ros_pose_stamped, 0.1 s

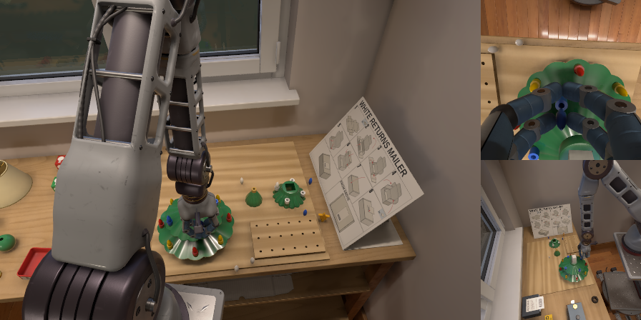R 507 -25 161, 0 0 -100, -29 96 0, 0, tips 18 -5 146, 18 8 146, -18 12 146, -18 -12 146. Base. Camera 68 -199 908, 68 10 -73, 12 -99 -2
pose: {position: {x: 0.5066, y: -0.0254, z: 0.1610}, orientation: {x: -0.147, y: 0.989, z: -0.001, w: 0.001}}
gripper: {position: 0.0000}
thumb: {thumb_x: 0.0183, thumb_y: -0.0047, thumb_z: 0.1464}
index: {index_x: 0.0184, index_y: 0.0083, index_z: 0.1462}
middle: {middle_x: -0.0184, middle_y: 0.0125, middle_z: 0.1463}
ring: {ring_x: -0.0184, ring_y: -0.0125, ring_z: 0.1464}
base: {forward: 0.0000, left: 0.0000, turn_left: 0.000}

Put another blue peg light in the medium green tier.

pose: {position: {x: 0.5060, y: -0.0246, z: 0.1560}, orientation: {x: -0.147, y: 0.989, z: 0.000, w: 0.001}}
thumb: {thumb_x: 0.0183, thumb_y: -0.0024, thumb_z: 0.1455}
index: {index_x: 0.0184, index_y: 0.0048, index_z: 0.1442}
middle: {middle_x: -0.0184, middle_y: 0.0080, middle_z: 0.1443}
ring: {ring_x: -0.0184, ring_y: -0.0078, ring_z: 0.1442}
base: {forward: 0.0000, left: 0.0001, turn_left: 0.000}
